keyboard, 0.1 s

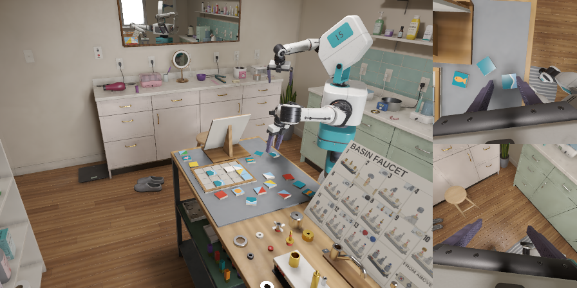R 435 513 1971, 19 87 46, 93 0 -38, 128. L 335 793 1525, -11 98 14, 81 1 58, 64. Base. Camera 850, 0 45 89, 100 -1 0

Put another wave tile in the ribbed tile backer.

L> d3 f2 w2 e1
